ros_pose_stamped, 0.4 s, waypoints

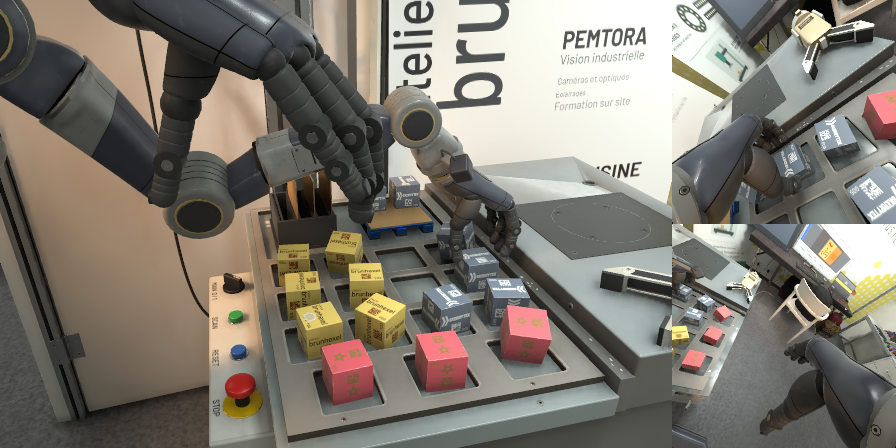R 398 -24 1040, 0 0 -100, 100 0 0, 96, tips 15 -12 123, 21 106 124, 4 106 125, -13 107 122, -28 104 102. L 637 377 773, 0 0 -100, -97 -25 0, 58, tips 15 -10 125, 21 -83 125, 4 -83 126, -13 -83 122, -28 -85 109. Base. Camera 458 -308 1157, -5 89 -44, 100 4 -2
right_pose: {position: {x: 0.3984, y: -0.0237, z: 1.0400}, orientation: {x: 0.707, y: 0.707, z: -0.002, w: 0.000}}
right_gripper: {position: 0.0960}
right_thumb: {thumb_x: 0.0149, thumb_y: -0.0120, thumb_z: 0.1231}
right_index: {index_x: 0.0211, index_y: 0.1056, index_z: 0.1242}
right_middle: {middle_x: 0.0039, middle_y: 0.1063, middle_z: 0.1253}
right_ring: {ring_x: -0.0125, ring_y: 0.1067, ring_z: 0.1216}
right_little: {little_x: -0.0281, little_y: 0.1044, little_z: 0.1022}
left_pose: {position: {x: 0.6369, y: 0.3771, z: 0.7727}, orientation: {x: -0.792, y: 0.611, z: 0.002, w: 0.001}}
left_gripper: {position: 0.0576}
left_thumb: {thumb_x: 0.0153, thumb_y: -0.0104, thumb_z: 0.1247}
left_index: {index_x: 0.0211, index_y: -0.0830, index_z: 0.1255}
left_middle: {middle_x: 0.0037, middle_y: -0.0831, middle_z: 0.1255}
left_ring: {ring_x: -0.0127, ring_y: -0.0832, ring_z: 0.1219}
left_little: {little_x: -0.0279, little_y: -0.0849, little_z: 0.1088}
base: {forward: 0.0000, left: 0.0000, turn_left: 0.000}

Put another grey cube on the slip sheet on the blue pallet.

right_pose: {position: {x: 0.3984, y: -0.0236, z: 1.0400}, orientation: {x: 0.707, y: 0.707, z: -0.001, w: 0.000}}
left_pose: {position: {x: 0.6378, y: 0.3769, z: 0.7555}, orientation: {x: -0.793, y: 0.610, z: 0.001, w: 0.001}}
left_gripper: {position: 0.0440}
left_thumb: {thumb_x: 0.0154, thumb_y: -0.0179, thumb_z: 0.1247}
left_index: {index_x: 0.0211, index_y: -0.0765, index_z: 0.1255}
left_middle: {middle_x: 0.0037, middle_y: -0.0763, middle_z: 0.1256}
left_ring: {ring_x: -0.0127, ring_y: -0.0777, ring_z: 0.1219}
left_little: {little_x: -0.0274, little_y: -0.0766, little_z: 0.1088}
base: {forward: -0.0002, left: 0.0001, turn_left: 0.000}
